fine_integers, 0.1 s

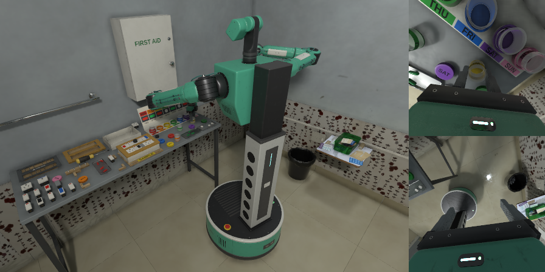R 404 -364 1075, 0 0 -100, -1 -100 0, 110. L 569 104 791, -1 -1 -100, 64 -77 0, 40. Base. Camera -867 780 1605, 75 -40 -53, -49 -87 -3
40401,-36354,107514,31397,-132,62,11000,56868,10447,79097,29526,10647,-130,3986,0,0,0

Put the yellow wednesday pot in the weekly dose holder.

40411,-36349,107510,31389,-130,64,11000,56938,10625,79753,29517,10640,-112,3689,0,16,0
